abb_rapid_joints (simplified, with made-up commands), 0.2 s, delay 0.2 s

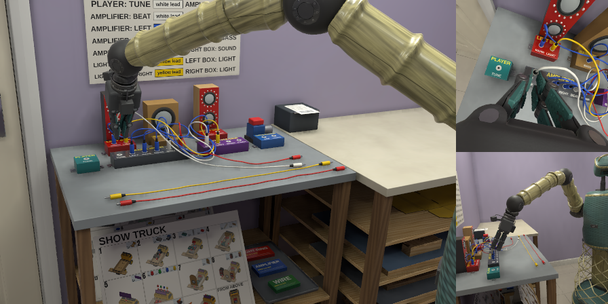R joints 127 -15 -8 60 -5 -45 44, 1046 -137 116, 41 -25 -88, -53 -85 0, 11. Torso joints 525. Base. Camera 131 739 503, 51 -79 -34, -83 -55 3
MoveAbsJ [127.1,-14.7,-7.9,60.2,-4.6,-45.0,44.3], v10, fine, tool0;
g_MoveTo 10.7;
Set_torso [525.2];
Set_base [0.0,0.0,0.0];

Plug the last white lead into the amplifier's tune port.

MoveAbsJ [126.9,-14.6,-8.0,60.5,-4.6,-44.5,44.3], v20, fine, tool0;
g_MoveTo 0.0;
